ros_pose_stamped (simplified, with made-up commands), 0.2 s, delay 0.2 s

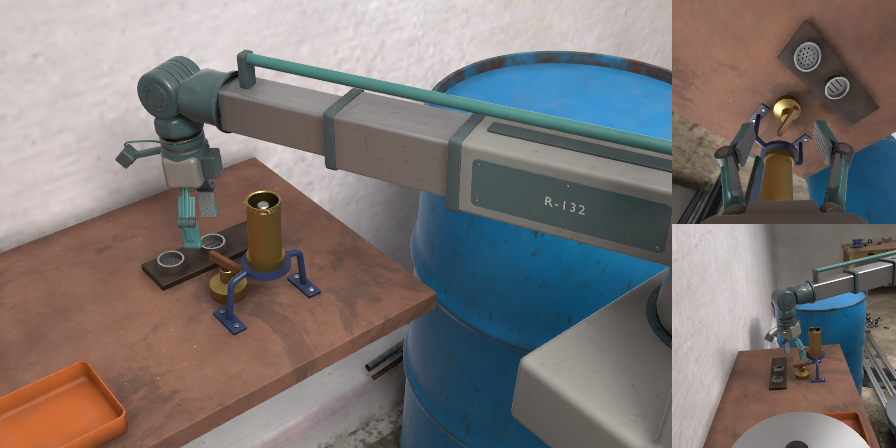R 720 273 126, -11 -5 -99, 68 -73 -3, 74. Camera -279 803 929, 64 -50 -58, -61 -79 1
pose: {position: {x: 0.7198, y: 0.2732, z: 0.1256}, orientation: {x: 0.928, y: 0.367, z: -0.059, w: 0.005}}
gripper: {position: 0.0740}

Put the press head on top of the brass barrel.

pose: {position: {x: 0.7219, y: 0.2696, z: 0.0948}, orientation: {x: 0.937, y: 0.333, z: -0.096, w: 0.036}}
